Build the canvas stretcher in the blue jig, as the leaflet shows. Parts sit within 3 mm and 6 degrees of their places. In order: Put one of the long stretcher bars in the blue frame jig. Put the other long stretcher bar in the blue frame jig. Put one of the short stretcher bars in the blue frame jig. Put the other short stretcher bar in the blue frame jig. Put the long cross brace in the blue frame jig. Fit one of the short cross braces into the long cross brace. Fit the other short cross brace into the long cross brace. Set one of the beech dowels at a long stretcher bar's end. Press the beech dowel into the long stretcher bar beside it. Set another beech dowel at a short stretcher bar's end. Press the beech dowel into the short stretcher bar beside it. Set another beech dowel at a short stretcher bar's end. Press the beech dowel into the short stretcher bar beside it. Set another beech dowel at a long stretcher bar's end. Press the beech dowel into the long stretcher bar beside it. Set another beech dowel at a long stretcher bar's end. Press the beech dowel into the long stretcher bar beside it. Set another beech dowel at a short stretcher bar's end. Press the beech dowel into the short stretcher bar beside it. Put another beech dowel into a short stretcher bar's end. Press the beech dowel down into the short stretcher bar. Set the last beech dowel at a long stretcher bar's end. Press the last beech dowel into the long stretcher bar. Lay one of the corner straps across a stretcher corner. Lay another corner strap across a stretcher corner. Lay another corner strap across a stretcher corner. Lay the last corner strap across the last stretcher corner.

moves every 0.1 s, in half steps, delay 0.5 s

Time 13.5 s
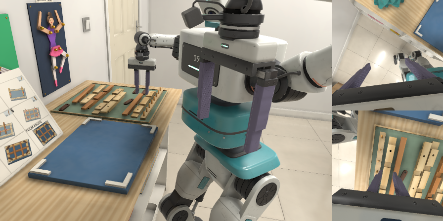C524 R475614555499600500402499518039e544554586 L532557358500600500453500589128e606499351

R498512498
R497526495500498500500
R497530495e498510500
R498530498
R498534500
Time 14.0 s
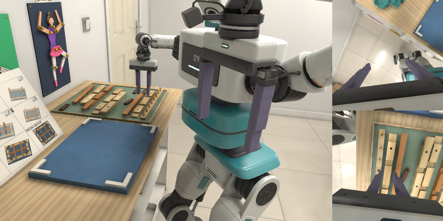C524 R476615557500600500402500521039e546554585 L531557358500600500453500589128e606499351

R500538500
R500530500
R500516500
R500506500
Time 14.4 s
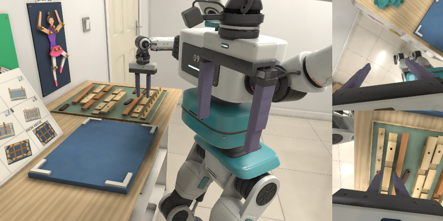C524 R476620556500600500402500520039e545555585 L531557358500600500453500589128e606498351

hold
hold
R500500500500500500461
hold
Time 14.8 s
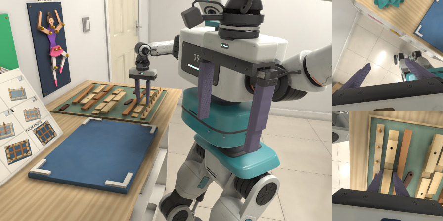C524 R476627556500600500402500520039e545555585 L531557358500600500453500589128e606499351

hold
hold
hold
hold
R500482500
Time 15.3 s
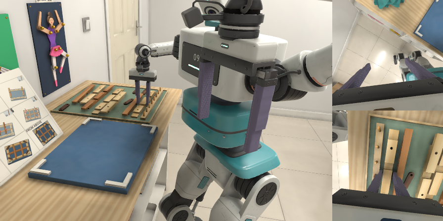C524 R476628556500600500402500520039e545555585 L531557358500600500453500589128e606499351

R498462498e502504500
R494444487e485506504
R485438471
R468458446500500500500
R454484421
R448496410e372488513
